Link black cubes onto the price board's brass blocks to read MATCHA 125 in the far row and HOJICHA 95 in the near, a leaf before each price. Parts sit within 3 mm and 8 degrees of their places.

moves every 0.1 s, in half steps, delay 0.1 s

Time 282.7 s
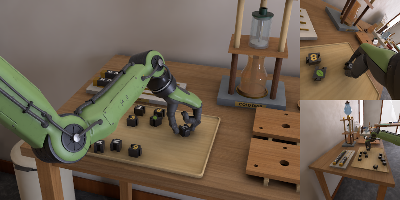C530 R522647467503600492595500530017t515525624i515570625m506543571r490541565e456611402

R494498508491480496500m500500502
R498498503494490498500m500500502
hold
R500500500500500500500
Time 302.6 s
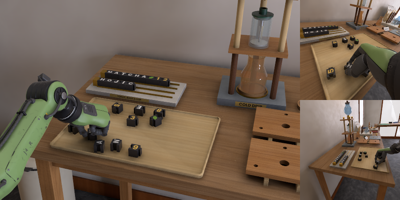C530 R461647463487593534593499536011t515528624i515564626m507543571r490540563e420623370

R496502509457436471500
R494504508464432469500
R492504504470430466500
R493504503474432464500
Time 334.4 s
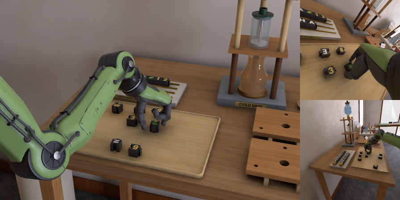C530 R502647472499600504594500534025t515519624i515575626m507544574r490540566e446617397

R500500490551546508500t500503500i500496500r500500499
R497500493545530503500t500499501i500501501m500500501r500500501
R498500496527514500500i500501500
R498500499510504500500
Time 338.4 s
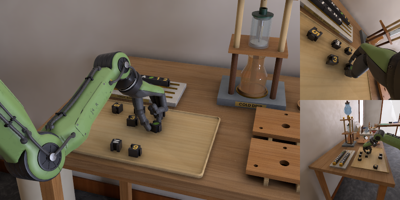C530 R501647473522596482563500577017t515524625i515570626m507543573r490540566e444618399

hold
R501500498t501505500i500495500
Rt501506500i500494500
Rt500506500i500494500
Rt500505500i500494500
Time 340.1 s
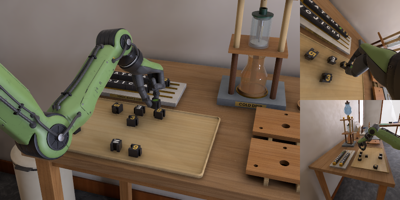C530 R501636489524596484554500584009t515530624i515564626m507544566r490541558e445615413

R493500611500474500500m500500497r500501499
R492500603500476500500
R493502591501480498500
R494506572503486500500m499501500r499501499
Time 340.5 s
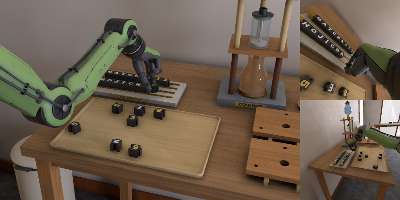C530 R500636511526596488538501593009t515530624i515564626m507544563r490542557e444608432

R495508551503490500500
R496506526
R499502509500498500500
hold
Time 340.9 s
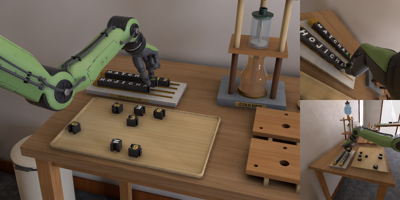C530 R499637521526596491532500595009t515530624i515564626m506545563r489543556e443603440

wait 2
R500502500
R501504498
R501506498
R500506500
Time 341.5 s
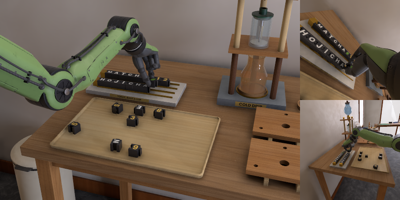C530 R499638521526596491532500595009t515530624i515564626m506545563r489543556e443603440

R500508500
R498510499
R498510499
R499510502
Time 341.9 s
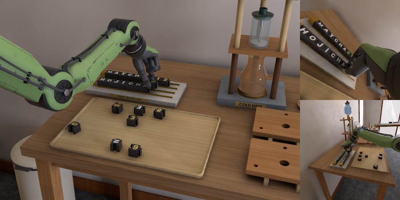C530 R499640520527596491532500595009t515530624i515564626m506545563r489543556e443603440

R499512502
R499510502
R497510500
R497510500
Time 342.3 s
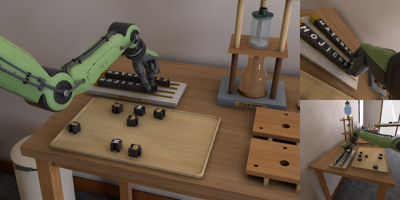C530 R499642521526596491532500595009t515530624i515564626m506545563r489543556e443603440

R498510499
R500508500t502515496i502485495
R500506500t501507498i501493498
Rt500499500i500501500
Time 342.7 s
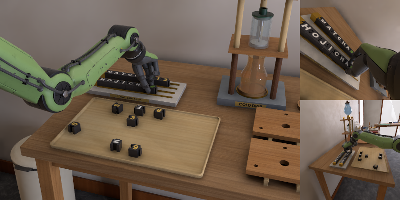C530 R499644521526596491532500595009t515530624i515564626m506545563r489543556e443604440

Rt500498500i500502500
Rt500497500i500503500
Rt500496500i500504500
Rt500495500i500505500m500500502r500499503
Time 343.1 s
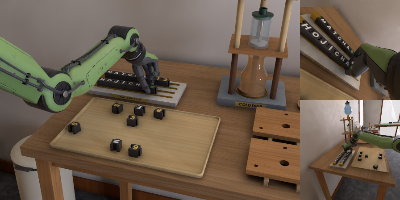C530 R499644521526596491532500595014t515527625i515567626m506545563r489543556e443604440

Rt500497500i500503500m500499506r501498506
Rm500498508r501497507
Rm500499508r500499506
Rr500500504
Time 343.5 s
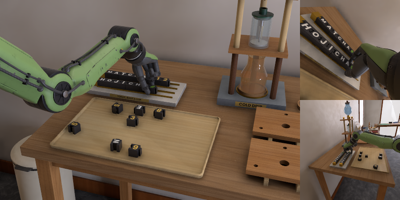C530 R499644521526596491532500595018t515524624i515571626m506543570r490540562e443604440

Ri500499500r500500503
Rm500500502
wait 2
R498478499500502500500
R497456490t501498500i500502500
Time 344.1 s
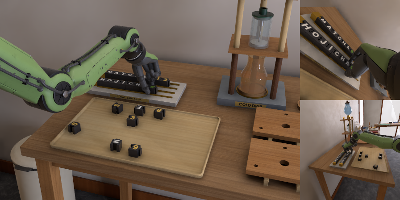C530 R499644521526596491532500595018t515524624i515570626m506543574r490540566e443604440

R495454456500504497500
R490468416499506494500t500498500
R486486391497508493500
R484496379496510492500
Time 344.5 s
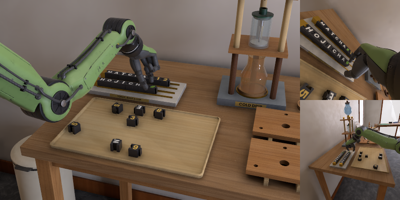C530 R497636512528595490534499594021t515522625i515572626m506543574r490540566e442609433

R485500378496510492500
R485502378496512492500
R485502378495512494500
R485502378493514493500
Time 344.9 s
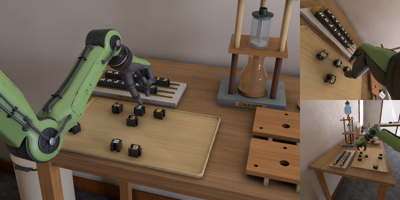C530 R494635486533593486541499591021t515522624i515572626m506543574r490540566e440619410

R485502378493514493500
R484502382495514494500
R486508393495512494500
R488516407495508494500
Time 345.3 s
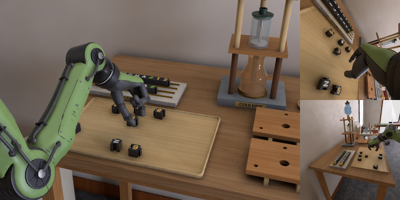C530 R490635460536591480550500587021t515522624i515572626m506543574r490540566e441619384

R492526433496502495500
R495530459497498498500
R497520480498496499500
hold
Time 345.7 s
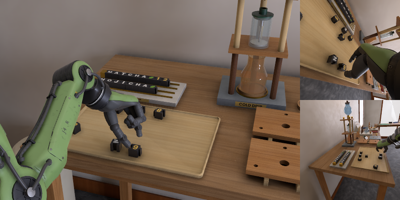C530 R488640445539589477552500586021t515522624i515572626m506543574r490540566e443614365

R500502500500500500500
hold
R499502502
R502512504500498500500
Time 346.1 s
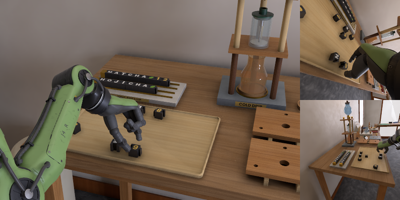C530 R488641444539589477551500586021t515522624i515572626m506543574r490540566e443613364

R503524507500494500500
R502528504500494500500
R500524500500494500500t500505500i500494500
R500514500t500506500
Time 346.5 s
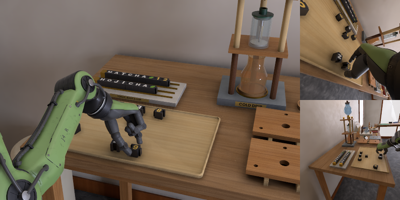C530 R489645445539589478549500587021t515522624i515572626m506543574r490540566e441614364

Ri500493500
Rt500505500i500493500
Rt500504500i500493500
Rt500501500i500497499
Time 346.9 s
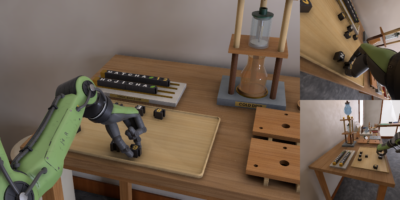C530 R489647445540589479547500588012t515527625i515565626m506543574r490540566e441614363

Rt501504499i501494498m500500499r500500499
Ri501495498m500500497r500500497
R500500500502504501500t501508498i501494498
R503500500506522509500t500507499m500500497r500500497
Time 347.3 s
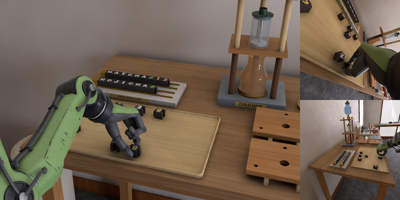C530 R489647445540589479547500588011t515527625i516563626m506543573r490540565e441614363

R504498501511540518500i500494499m500500497r500501498
R504500501515550521500
R504500501515546516500t500504499i500495499
R503500500510528510500t501501499i501498499m500500501
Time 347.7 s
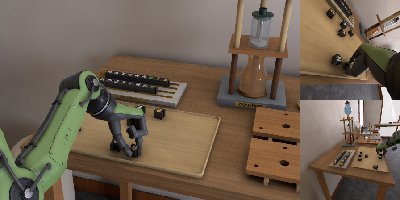C530 R489647445525594478567500574011t515528625i515563626m506544570r490541561e442615367

R501500498503510502500t501499500i501501500r500499501
R501500498500502500500t501498500i501502500
Rt500497500i500504500
Rt500496500
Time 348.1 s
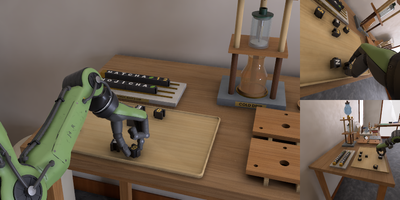C530 R489647445517596479576500564013t515526625i516564626m506544570r490540562e442615369

Rt500498500i499503500m500500501r500500501
Ri499502500m500500502r500500502
R499500502500498500500i499502500m500500502r500500503
R494498505495486496500m500500502
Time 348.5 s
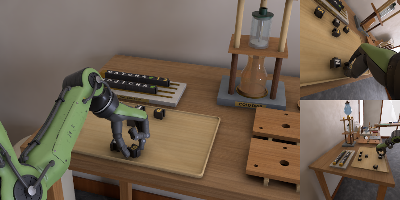C530 R489647445518596479576500565018t515523625i515568626m506544572r490540564e442615369

R490498507493476493500m500500502r500500502
R491498506495482494500
hold
hold
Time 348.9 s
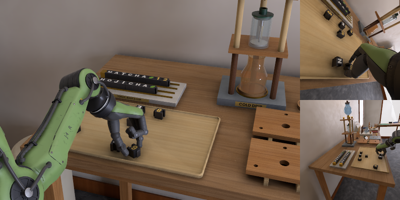C530 R488647446523595478568500573018t515523625i515570626m506543574r490540566e441616368

R502500501500500500500
R500500500
R497500500
R496500499500498500500t500505500i500494500
Rt500506500i500493500
Rt500506500
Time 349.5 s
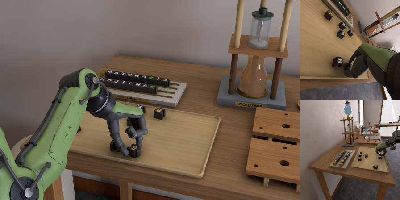C530 R488647446524595478567500574017t515524625i515569626m506543574r490540566e441616368

Rt500505500i501493500
Rt500504499i501494499
Rt501510497i502489496m500500498r500501498
Rt501516495i502484494m500500497r500500497
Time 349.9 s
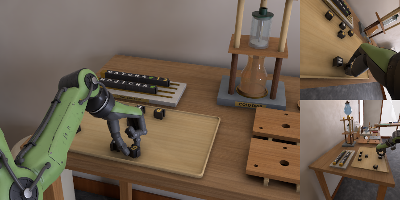C530 R488647446524595478567500574011t515528625i515564627m506543574r490540566e441616368

Rt501517494i502484494
R499496502t501518495m500500497r500500497
R499478502500506500500i503484495m500500497r500500497
R501458506500510500500t502516496m500500497
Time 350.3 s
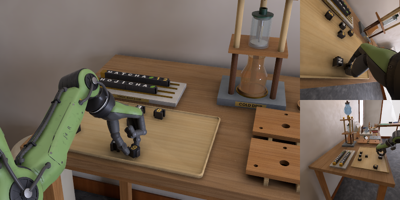C530 R488647446524595478567500574009t515529624i515562625m507544571r490540563e441616368

R507450535500502500500m500500497r500500497
R515454568500492500500
R522472592500484500500t501517495m500500497r500501497
R524488606500476500500
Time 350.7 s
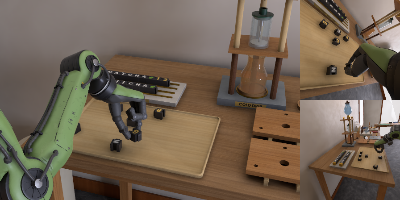C530 R489637453523595478568500573009t516529625i516562626m507544567r490540559e443618379

R525498612500474500500m500500497r500501498
R524500614500474500500
R525500615501474498500
R525500615501476498500t502517495m500501498r500501499
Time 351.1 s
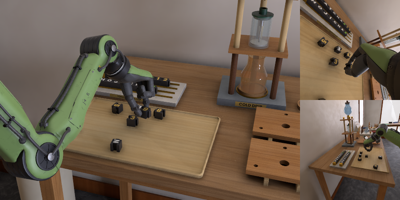C530 R495636477526595482554501584009t515529624i516563626m507544564r490541557e442619404

R525500615501478498500
R525500612501480498500
R522502605501482498500
R519502593501486498500
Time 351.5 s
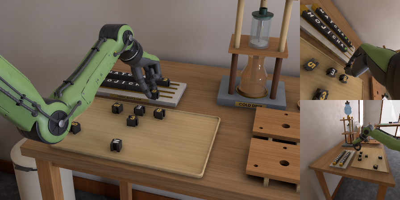C530 R501636501530595487539501592010t515529624i516563626m507545562r490542556e444612425

R514506572503490500500
R510510551503494500500
R506508526501496498500
hold
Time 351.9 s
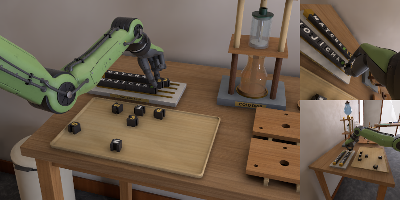C530 R504637518531595490531500595010t515529624i516563626m507545562r490542556e445603439

R500502500500500500500
hold
Rt503517495r500501500
hold
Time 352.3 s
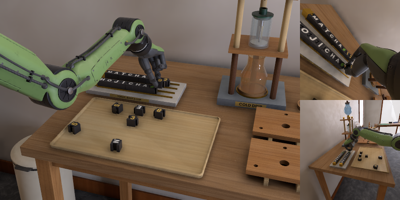C530 R505637519531595490531500595010t515529624i516563626m507545562r490542556e446602439

R501502498502502501500
R503502500
R503506500
R502506501
